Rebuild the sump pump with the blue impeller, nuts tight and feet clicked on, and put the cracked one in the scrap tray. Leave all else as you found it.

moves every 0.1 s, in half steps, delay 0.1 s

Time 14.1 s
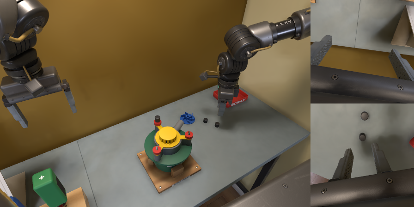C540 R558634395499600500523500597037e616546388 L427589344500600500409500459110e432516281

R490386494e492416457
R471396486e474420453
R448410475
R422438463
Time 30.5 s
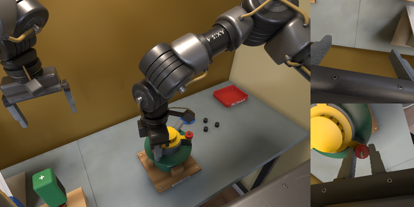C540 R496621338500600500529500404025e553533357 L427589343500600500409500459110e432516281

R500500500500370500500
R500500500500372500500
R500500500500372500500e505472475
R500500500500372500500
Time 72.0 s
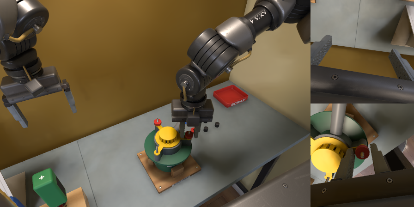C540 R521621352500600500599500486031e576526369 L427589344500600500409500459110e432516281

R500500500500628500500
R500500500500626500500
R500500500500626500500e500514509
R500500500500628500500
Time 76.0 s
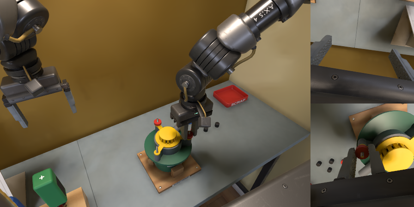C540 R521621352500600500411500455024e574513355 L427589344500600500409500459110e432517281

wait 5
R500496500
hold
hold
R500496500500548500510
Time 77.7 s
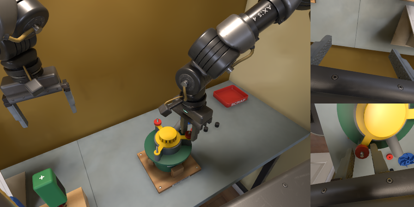C540 R521621352500600500446500584031e575517360 L427589344500600500409500459110e432516281

R500500500500628500500e502514513
R500500500500628500500
R501500498500628500500
R501500498500626500500
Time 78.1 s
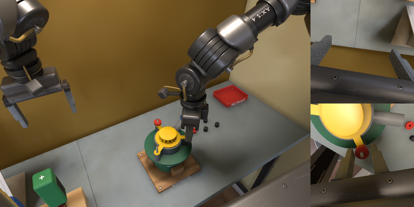C540 R521621352500600500529500596031e576520364 L427589344500600500409500459110e432517281

R502500501500628500500e500514512
R500500500500628500500
R500500500500628500500
R500500500500628500500
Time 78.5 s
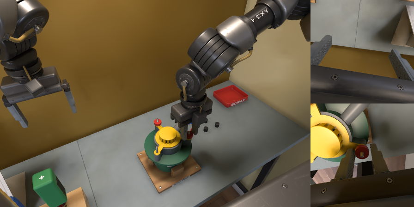C540 R521621352500600500592500539031e576524367 L427589344500600500409500459110e432517281

R500500500498628499500e499514511
R500500500498628499500
R501500498501628498500
R501500498501626498500
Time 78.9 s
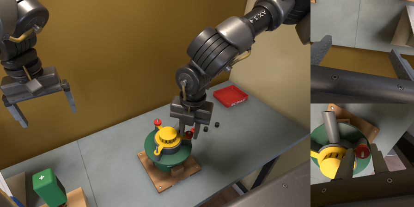C540 R521621352500600499589500455031e577527369 L427589344500600500409500459110e432516281

R500498500500626500500e500514509
R500500500500628500500
R502500501500630500500
R500500500500628500500e499514511
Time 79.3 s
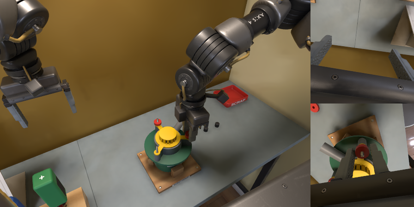C540 R521621352500600500523500403031e576530372 L427589344500600500409500459110e432517281

R500500500500620500500
R500500500500580500500
hold
R500500500500506500500
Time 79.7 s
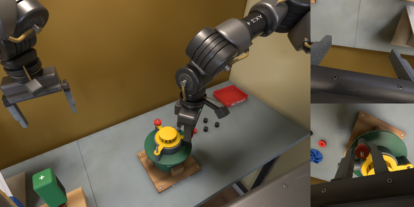C540 R521621352500600500457500410031e576533374 L427589344500600500409500459110e432516281

hold
hold
R500500500500452500469
R500500500500404500500e501484489
R502500501500374500500
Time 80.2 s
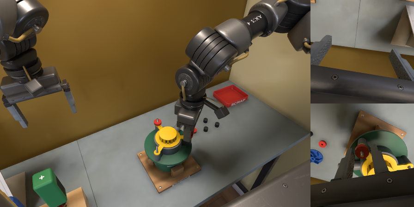C540 R521621352500600500465500406031e576533374 L427589344500600500409500459110e432516281

R502498501500372500500
R502498501500372500500
R502498501500370500500e499480486
R502498501500370500500
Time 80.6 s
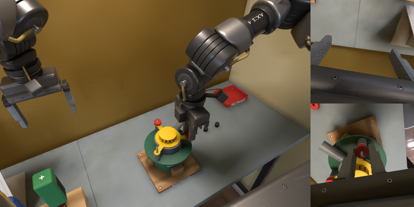C540 R521621352500600500548500412025e576530372 L427589343500600500409500459110e432516281

R502498501500372500500
R502498501500372500500e502482485
R502498501500374500500
R501498503500372500500
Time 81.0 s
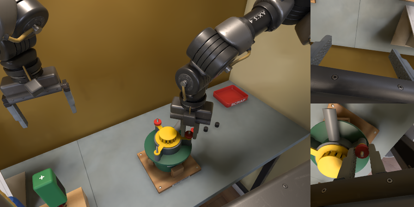C540 R521621352500600500598500481025e576527369 L427589344500600500409500459110e432516281

R499498502500372500500e499480486
R499498502500372500500
R499498502500372500500
R499498502500372500500e501482482
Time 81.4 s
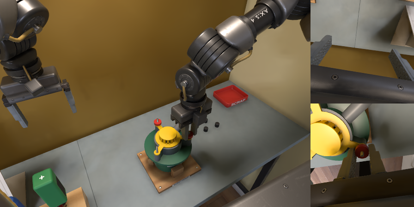C540 R521621352501600500578500562025e576523366 L427589343500600500409500459110e432516281

R499498502500372500500
R499498502500372500500
R498498499500372500500e498482483
R498498499500372500500
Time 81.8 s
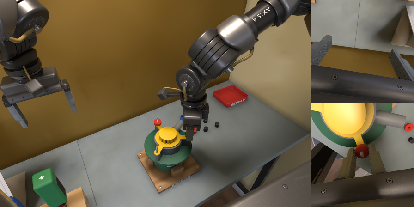C540 R521621352500600500503500600025e576520363 L427589344500600500409500459110e432517281

R498498499498370499500e496480479
R498498499498370499500
R498500499498372499500
R498498499498372499500e497484480
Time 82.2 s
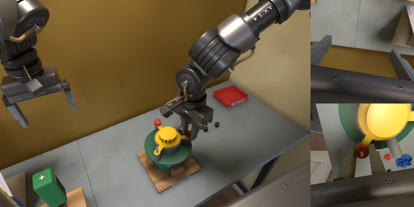C540 R521621352500600500425500566025e575517359 L427589344500600500409500459110e432516281

R499498497498372499500
R499500497498370499500
R501500498498380499500
R501500498500420500500e495490484
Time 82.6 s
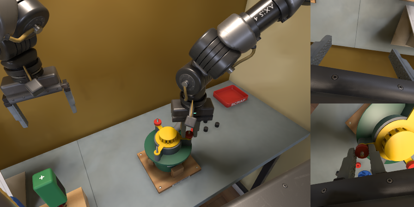C540 R521621352500600500401500486025e574514356 L427589344500600500409500459110e432517281

R501500498500466500500
hold
hold
R501500498499548497510
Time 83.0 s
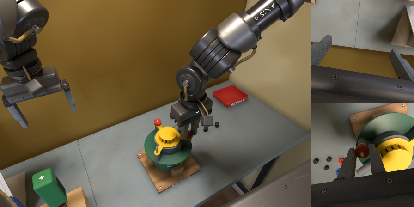C540 R521621352500600500412500452025e574513354 L427589344500600500409500459110e432517281

R501500498499596497506
R500500500500626500500
R499498502502628501500e506512517
R502500501500628500500
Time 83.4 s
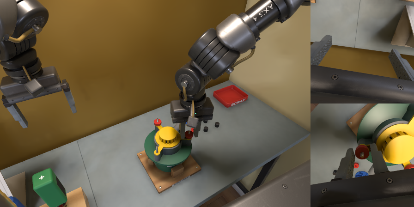C540 R521621352500600500400500501031e574515357 L427589343500600500409500459110e432517281

R500500500500628500500
R500500500500628500500e502512517
R500500500500630500500
R500498500500628500500
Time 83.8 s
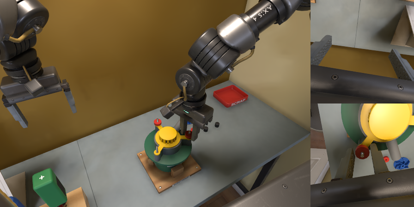C540 R521621352500600500437500577031e575518360 L427589344500600500409500459110e432517281

R501500498500628500500
R502500501501628498500e500514512
R502500501501628498500
R500500500501626498500
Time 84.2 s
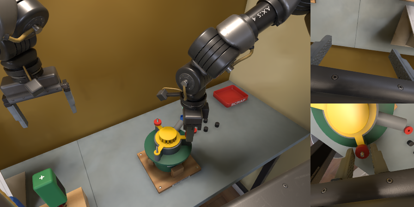C540 R521621352500600500519500598031e576521364 L427589344500600500409500459110e432516281

R500500500500626500500e501514514
R500500500500628500500
R500500500500628500500
R501500498500628500500
